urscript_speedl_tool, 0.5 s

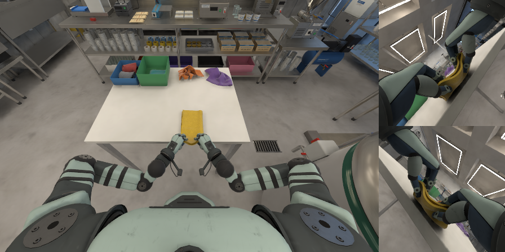R 39 576 303, -36 71 61, -31 -70 64, 1, tips 14 30 105, 20 44 106, 3 44 107, -10 39 102. L -23 574 301, 38 71 60, -33 70 -63, 2, tips 14 -29 106, 20 -43 106, 6 -44 108, -11 -38 102. Base. Head 0 56. Camera 1411, 0 83 56, 100 0 0

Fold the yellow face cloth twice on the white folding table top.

speedl(in_tool([-0.013, 0.089, -0.029, 0.39, 0.16, 0.14]), a=5) # right
rq_move(255) # right
set_thumb([0.000, 0.000, 0.000]) # right
set_index([0.000, 0.000, 0.000]) # right
set_middle([0.000, 0.000, 0.000]) # right
set_ring([0.000, 0.000, 0.000]) # right
speedl(in_tool([-0.016, -0.087, -0.029, -0.39, 0.15, -0.14]), a=5) # left
rq_move(255) # left
set_thumb([0.000, 0.000, 0.000]) # left
set_index([0.000, 0.000, 0.000]) # left
set_middle([0.000, 0.000, 0.000]) # left
set_ring([0.000, 0.000, 0.000]) # left
set_base([0.000, 0.000, 0.000])
set_head([0.00, 0.00])
